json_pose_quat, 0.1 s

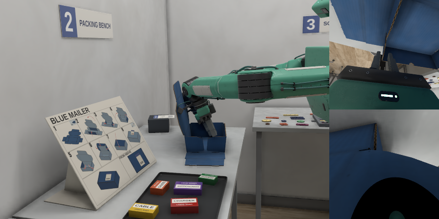R 569 -200 25, -43 3 -90, -6 -100 0, 9. L 566 41 92, -39 1 -92, -3 -100 1, 22. Base. Camera 641 1388 449, 9 -98 -19, -100 -9 -4
{"right": {"position": [0.569, -0.200, 0.025], "rotation": [0.007, -0.975, 0.028, 0.222], "gripper": 0.009}, "left": {"position": [0.566, 0.041, 0.092], "rotation": [0.000, 0.980, -0.018, -0.197], "gripper": 0.022}, "base": [0.000, 0.000, 0.000]}

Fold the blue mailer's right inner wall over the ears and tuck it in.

{"right": {"position": [0.565, -0.199, 0.010], "rotation": [0.007, -0.967, 0.025, 0.255], "gripper": 0.007}, "left": {"position": [0.574, 0.058, 0.110], "rotation": [-0.002, 0.989, -0.022, -0.149]}}
